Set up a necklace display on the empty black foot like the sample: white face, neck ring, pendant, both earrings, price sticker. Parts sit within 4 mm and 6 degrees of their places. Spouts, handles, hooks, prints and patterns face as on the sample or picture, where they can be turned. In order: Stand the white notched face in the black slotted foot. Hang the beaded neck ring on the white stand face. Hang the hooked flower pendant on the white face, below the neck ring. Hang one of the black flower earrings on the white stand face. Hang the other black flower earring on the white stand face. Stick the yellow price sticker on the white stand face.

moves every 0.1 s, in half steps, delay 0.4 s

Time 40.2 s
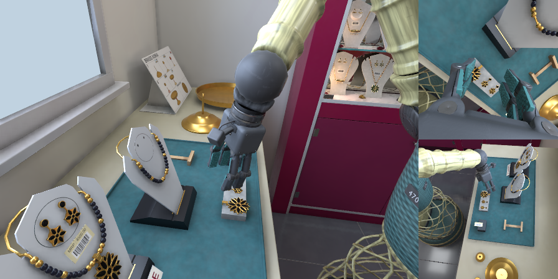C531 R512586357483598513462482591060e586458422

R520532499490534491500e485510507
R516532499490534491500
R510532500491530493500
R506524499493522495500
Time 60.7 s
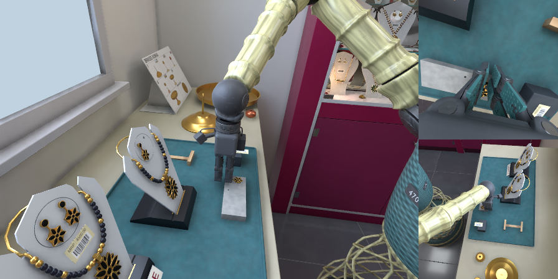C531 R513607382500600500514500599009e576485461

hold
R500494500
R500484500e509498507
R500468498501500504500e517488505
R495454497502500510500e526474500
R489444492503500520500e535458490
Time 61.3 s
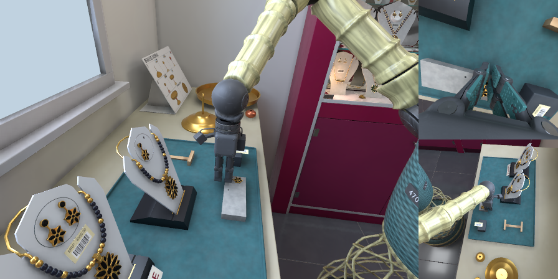C531 R513607382500600500514500599009e576485461

R482442487505500530500e537450480
R475442482506500536500e538444470
R470444479506498536500
R466444477506498538500
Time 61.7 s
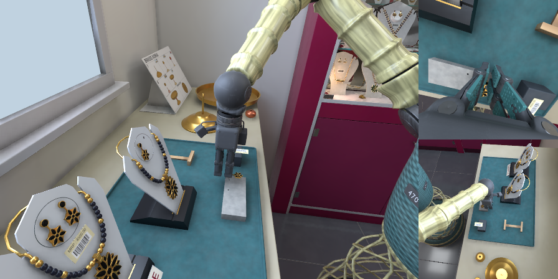C531 R513601382496600501514500599009e580482462

R464446476504500538500e532448448
R462448476504500538500e528454449
R460450476506500538500e523458445
R457452475506500538500e517462443
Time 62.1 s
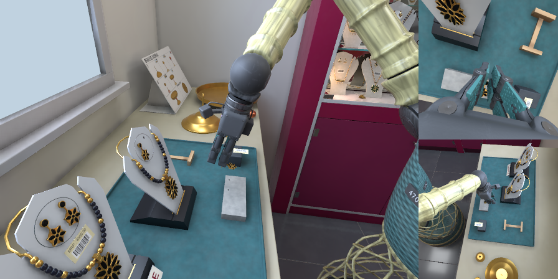C531 R507589378473596504514499599009e588471456

R457452475506500538500e511468445
R455452475506498538500e502478453
R453456475504498538500e494490462
R449460476504500540500e483500468
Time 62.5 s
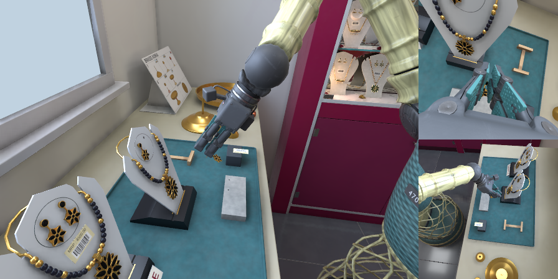C531 R499577373447585508514500599009e594460444

R446462478506500538500e471508472
R440468479505500534500
R439478484504500526500
R447488488503500518500
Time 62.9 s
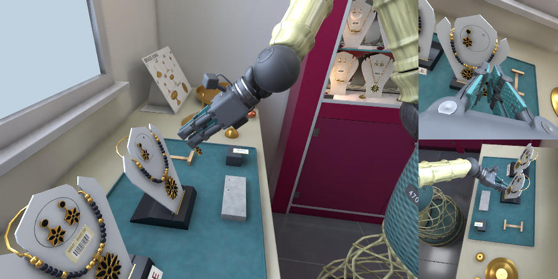C531 R489567368426567510513499599009e594455434

R463496494
R482498499501500504500
hold
hold
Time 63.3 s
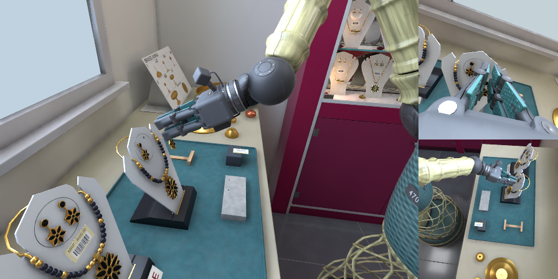C531 R477560364413547512513499599009e588458428

hold
R498502498
R494504499498500500500
R490506502
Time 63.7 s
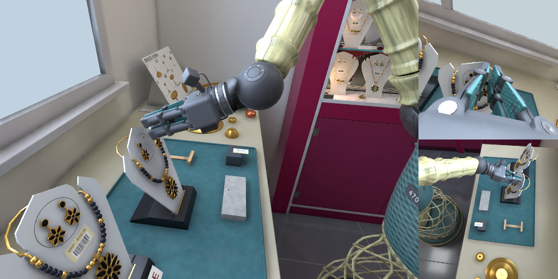C531 R472560363411543513513498599009e584460427

R488506502500500498500
R486506500
R486508500
R488508502
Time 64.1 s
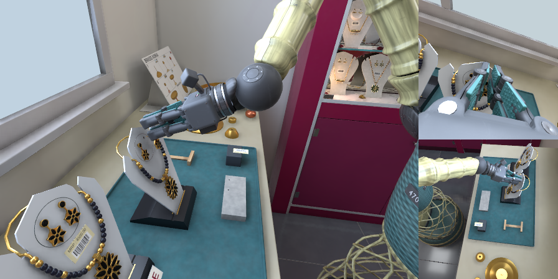C531 R471560363411543512513499599009e584460427

R492504501
hold
hold
R500500500500500500510
